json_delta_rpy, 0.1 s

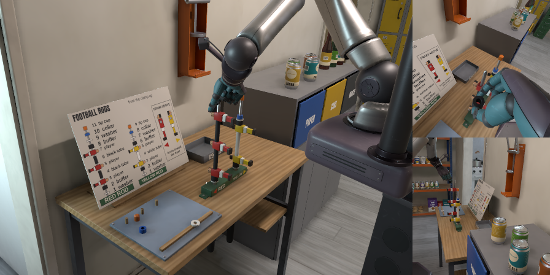R 411 239 316, 39 20 -90, 45 -89 0, 9, tips 15 29 124, 16 62 125, 6 45 63, -10 43 56, -22 42 51. Base. Camera -320 894 652, 69 -60 -41, -64 -77 4

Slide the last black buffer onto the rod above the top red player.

{"arm": {"position": {"x": 3.4, "y": -12.6, "z": 11.9}, "rotation": {"roll": 0.0, "pitch": 0.0, "yaw": -3.0}, "grip": 0.00}}
